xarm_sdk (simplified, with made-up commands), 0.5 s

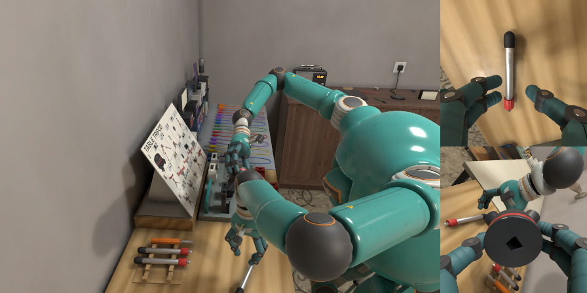R 446 7 255, 1 92 -39, 49 34 80, 56, tips 0 -38 145, 12 35 146, -12 35 146. L 419 164 96, -1 2 -100, 92 -39 -1, 29, tips 0 24 145, 12 -22 147, -12 -23 147. Base. Camera 453 751 747, 6 -88 -47, -100 -8 1
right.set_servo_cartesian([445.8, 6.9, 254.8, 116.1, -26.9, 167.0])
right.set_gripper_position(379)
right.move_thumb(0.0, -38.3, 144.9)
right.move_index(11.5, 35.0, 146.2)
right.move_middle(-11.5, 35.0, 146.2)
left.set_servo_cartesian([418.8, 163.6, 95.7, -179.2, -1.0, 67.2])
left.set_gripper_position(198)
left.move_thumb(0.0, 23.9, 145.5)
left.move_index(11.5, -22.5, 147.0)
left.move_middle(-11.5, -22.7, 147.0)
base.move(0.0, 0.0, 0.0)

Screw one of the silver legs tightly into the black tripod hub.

right.set_servo_cartesian([445.9, 6.6, 255.3, 116.0, -26.9, 167.0])
right.set_gripper_position(278)
right.move_thumb(0.0, -0.1, 131.2)
right.move_index(11.5, 4.2, 136.4)
right.move_middle(-11.5, 3.2, 136.4)
left.set_servo_cartesian([414.5, 161.9, 72.8, -179.5, -0.8, 67.3])
left.set_gripper_position(184)
left.move_thumb(0.0, 22.9, 145.4)
left.move_index(11.5, -21.8, 147.1)
left.move_middle(-11.5, -22.1, 147.0)
base.move(0.0, -0.1, 0.0)
